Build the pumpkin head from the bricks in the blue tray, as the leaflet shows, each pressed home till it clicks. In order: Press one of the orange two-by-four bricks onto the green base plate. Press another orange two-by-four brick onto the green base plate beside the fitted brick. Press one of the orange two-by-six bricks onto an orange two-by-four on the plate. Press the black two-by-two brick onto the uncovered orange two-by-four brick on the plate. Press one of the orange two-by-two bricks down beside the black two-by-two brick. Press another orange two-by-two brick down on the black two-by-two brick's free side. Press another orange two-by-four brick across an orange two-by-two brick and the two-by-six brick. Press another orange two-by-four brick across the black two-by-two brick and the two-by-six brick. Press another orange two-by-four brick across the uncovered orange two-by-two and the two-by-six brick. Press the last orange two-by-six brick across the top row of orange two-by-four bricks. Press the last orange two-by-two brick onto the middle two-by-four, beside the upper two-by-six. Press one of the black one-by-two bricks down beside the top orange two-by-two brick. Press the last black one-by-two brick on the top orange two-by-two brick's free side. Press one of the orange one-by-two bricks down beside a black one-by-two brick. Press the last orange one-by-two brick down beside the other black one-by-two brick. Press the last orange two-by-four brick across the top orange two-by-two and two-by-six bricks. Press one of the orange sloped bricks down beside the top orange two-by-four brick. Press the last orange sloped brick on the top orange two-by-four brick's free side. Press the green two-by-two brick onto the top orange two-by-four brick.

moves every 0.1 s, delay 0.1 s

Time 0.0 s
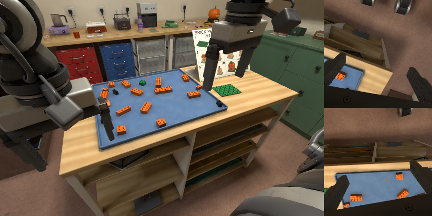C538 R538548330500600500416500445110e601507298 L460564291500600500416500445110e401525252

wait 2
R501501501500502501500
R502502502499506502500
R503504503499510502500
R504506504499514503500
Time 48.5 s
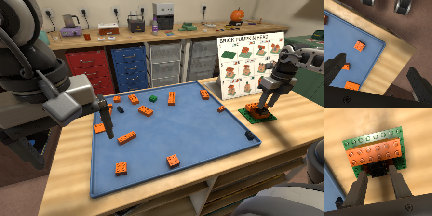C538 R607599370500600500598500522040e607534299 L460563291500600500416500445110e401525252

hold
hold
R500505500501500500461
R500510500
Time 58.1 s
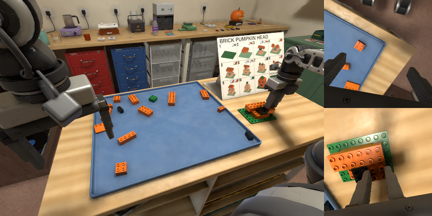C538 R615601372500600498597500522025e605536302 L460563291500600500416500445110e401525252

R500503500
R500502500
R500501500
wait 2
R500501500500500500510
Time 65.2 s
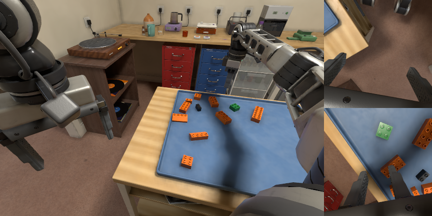C538 R575589397500600500450500414038e581541323 L460563291500600500416500445110e402525255

B500500541
R501500499 L501500501 B500500530
R502500499 B500500518
hold
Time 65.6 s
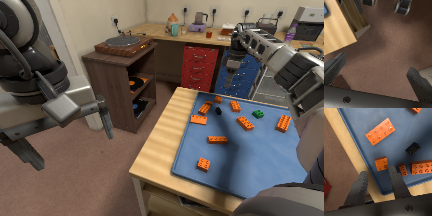C538 R575588397500600500450500414038e580541325 L460563291500600500416500445110e401525253

R502500500 L501500500
R501500500
hold
hold
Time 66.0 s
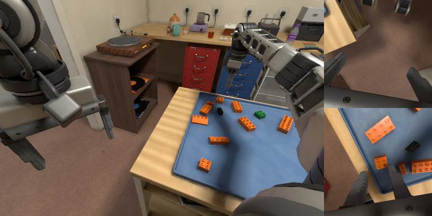C538 R575588397500600500450500414038e580541325 L460563291500600500416500445110e401525252

hold
R499506500
R497513500
R495522501500499500500
R493529502
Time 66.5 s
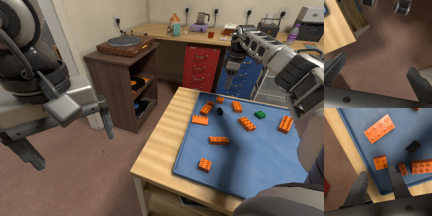C538 R575591397500600500450500414038e580542325 L460563291500600500416500445110e401525252

R493531501500499500500
R494528501500499500500
R497521501
R498513500
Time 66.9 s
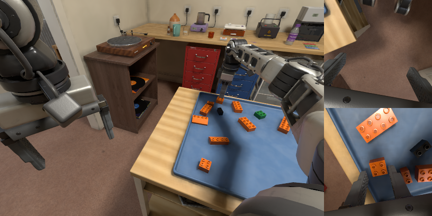C538 R572604397500600500451500413038e578547325 L460563291500600500416500445110e401525252

R500506500
R500502500
hold
hold
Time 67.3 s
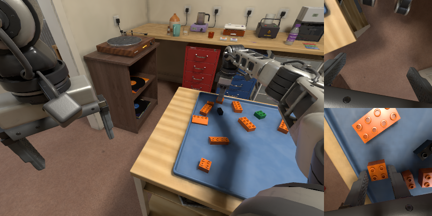C538 R571608397500600500451500413038e577548325 L460563291500600500416500445110e401525252

R500500500500500500463
hold
hold
hold
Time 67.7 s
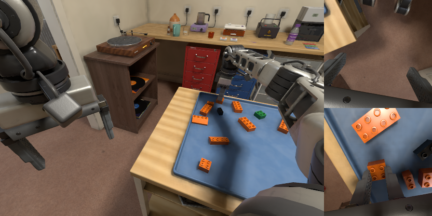C538 R571608397500600500451500413025e577548325 L460563291500600500416500445110e401525252

R500498500
R500490500
R501481499
R504475497500497500500
R508476492500493500500
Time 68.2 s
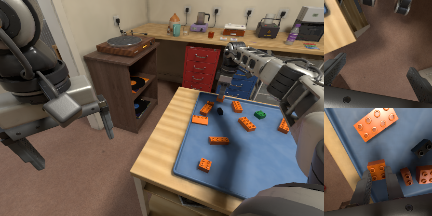C538 R571603397500600500451500413025e578547325 L460563291500600500416500445110e401525252

R519481482500486500500
R530488471500478500500
R537493465500472501500
R540495463499470501500
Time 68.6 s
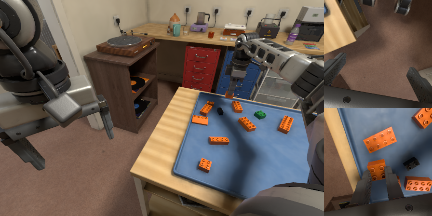C538 R579595390500600501471501404025e590543318 L460563291500600500416500445110e401525252

R540496462499470500500
R540497461500470500500
R540496461500470500500
R540496462499470500500
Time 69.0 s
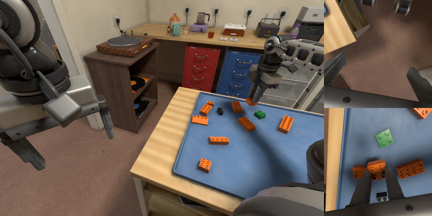C538 R597593373500600501516501401025e606534301 L460563291500600500416500445110e401525252

R540496462499469500500e516482464
R540496462500469500500
R540496462500470500500
R540496462500470500500
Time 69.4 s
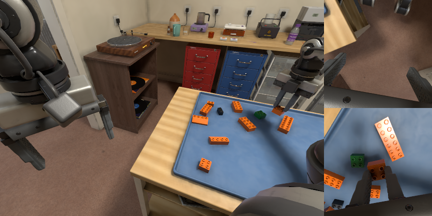C538 R614591356500600500558500419025e614525285 L460563291500600500416500445110e401525252

R540497463500469500500
R540497463500469500500e505496469
R539496463499470500500e504500471
R537496465499472500500e503502475
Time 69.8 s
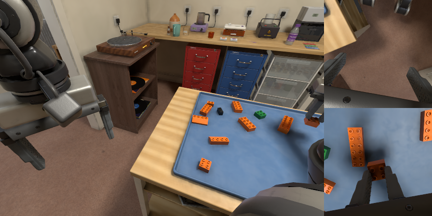C538 R632590339500600501588501453025e617521270 L460563291500600500416500445110e401525252

R528497473500478500500
R519499482500485499500
R509499491500492499500
R503499498
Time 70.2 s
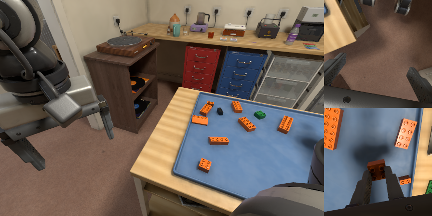C538 R645589327500600500599500484025e617522262 L460563291500600500416500445110e401525252

hold
hold
B500500499
B500500490
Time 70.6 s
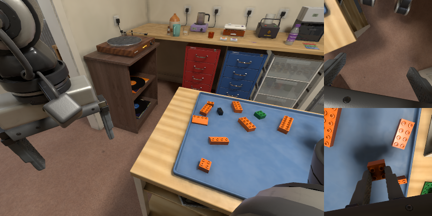C538 R645589327500600500599500487025e617522261 L460563291500600500416500445110e401525252

B500500475
R501500499 B500500458
L501500500 B500500445
R501500499 B500500437
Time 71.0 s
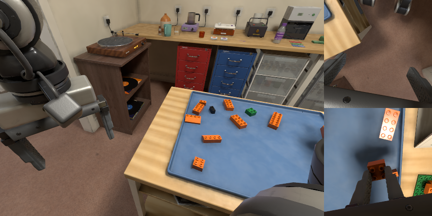C538 R645589327500600500599500487025e618521261 L460563291500600500416500445110e401525252

R501501499 B500500436
B500500442
B500500453
R499499501 B500500467
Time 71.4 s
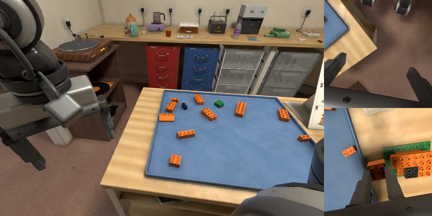C538 R646589326500600500599500487025e617522261 L460563291500600500416500445110e401525253

B500500484
R498500502499500500500 L499500500
hold
hold
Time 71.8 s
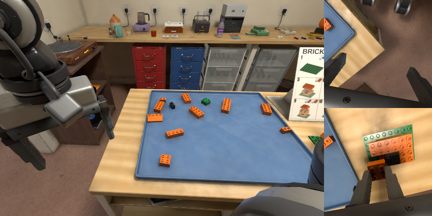C538 R645589327500600500599500487025e617522261 L460563291500600500416500445110e401525253

hold
R502505496
R503511493501501500500
R503514495
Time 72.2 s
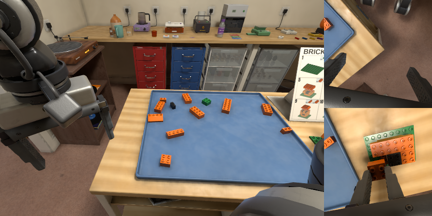C538 R646590326500600499599500486025e618522261 L460563291500600500416500445110e401525252

R501514498
R500510500
hold
hold
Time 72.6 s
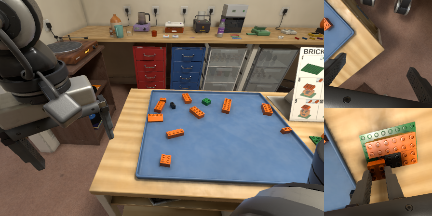C538 R646595325500600500599500486025e618523260 L460563291500600500416500445110e401525252

hold
R500503500499500500500
R501508500498500500500
R502511501
R502512501
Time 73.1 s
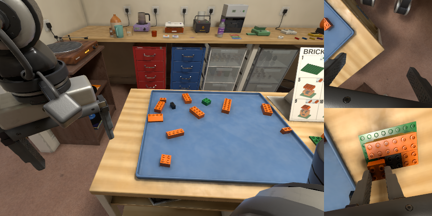C538 R646597325500600499599500486025e618524262 L460563291500600500416500445110e401525252

R501510501
R500507501
R500504500
R500503500
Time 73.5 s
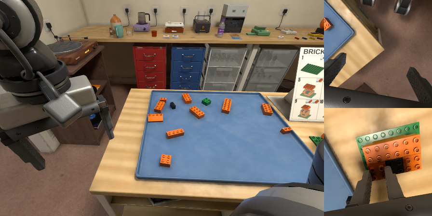C538 R647601325500600499599500486025e618525263 L460563291500600500416500445110e401525252

R500503500
R500502500
hold
R500500500
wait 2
R500500500500499500510
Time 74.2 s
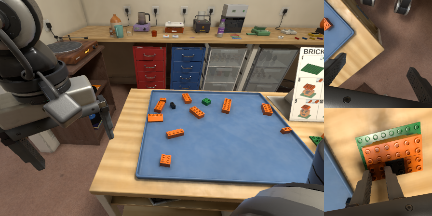C538 R647602325500600499599500486025e618525264 L460563291500600500416500445110e401525252

R500500500500499500506
R500500500500500500500
hold
R500497500
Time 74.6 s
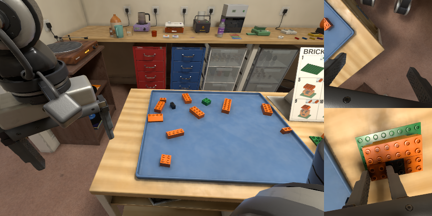C538 R647602325500600499599500486031e618525264 L460563291500600500416500445110e401525252

R500492500
R496492500
R491496501
R491501501
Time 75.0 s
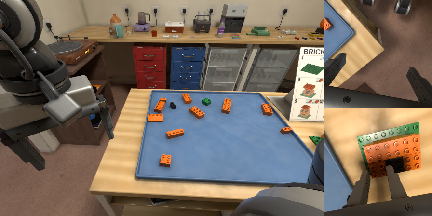C538 R646600325500600499599500486031e618524263 L460563291500600500416500445110e401525252

R495505500
R499508500e501506500
R499509500
R499507499
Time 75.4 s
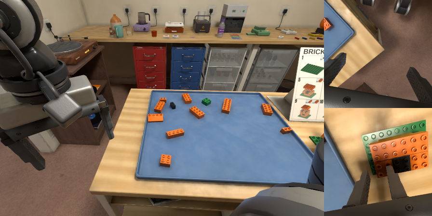C538 R644601325500600499599500486031e618525262 L460563291500600500416500445110e401525252

R499507499
R499507499
hold
R499505500
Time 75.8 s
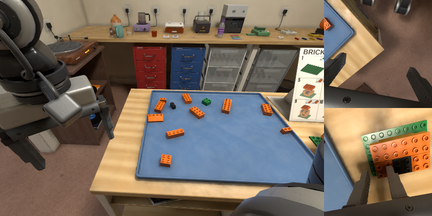C538 R644602326501600499599499486031e618525262 L460563291500600500416500445110e402525253

R500500500
R500497501
hold
hold
